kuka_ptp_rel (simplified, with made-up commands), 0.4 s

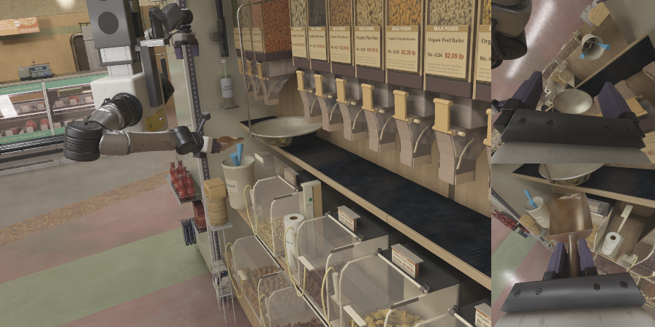R joints 109 83 -126 137 -57 17 -47, 384 -221 546, 36 83 -42, 92 -40 -1, 21. L joints 47 133 -1 129 148 -107 -1, 149 380 831, -1 0 -100, 49 87 0, 94. Torso joints 674. Base. Camera 801 -1729 995, -19 93 -32, 98 16 -10

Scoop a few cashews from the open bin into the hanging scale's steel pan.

R: PTP_REL {A1 -15.25, A2 -12.87, A3 3.14, A4 -8.69, A5 6.41, A6 -3.68, A7 -14.05}
R: GRIP(0.5)
